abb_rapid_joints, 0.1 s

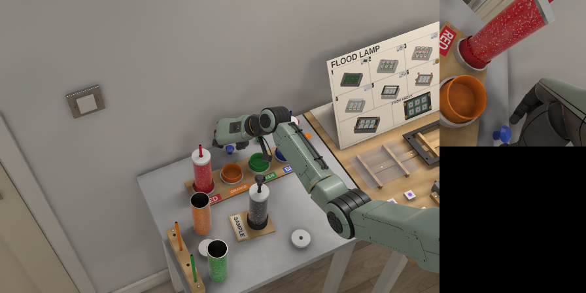R joints -17 37 60 25 -60 -68, 774 283 41, 36 -7 -93, 30 95 4, 21, tips 20 28 149, 20 86 150, 8 52 89, -13 49 79. Torso joints 660. Camera -217 495 1339, 60 -11 -79, -21 -98 -2
MoveAbsJ [-16.6,36.8,60.1,24.7,-59.6,-68.5], vmax, fine, tool0;
g_MoveTo 21.4;
Set_thumb [19.8,28.4,149.2];
Set_index [19.8,85.6,150.2];
Set_middle [7.7,52.2,89.5];
Set_ring [-13.3,48.6,79.4];
Set_torso [659.7];

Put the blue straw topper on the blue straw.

MoveAbsJ [-16.6,36.8,58.8,25.1,-58.3,-69.2], vmax, fine, tool0;
g_MoveTo 14.3;
Set_thumb [19.8,33.4,149.2];
Set_index [20.8,79.6,150.2];
Set_middle [7.5,52.7,89.1];
Set_ring [-13.3,48.5,79.5];
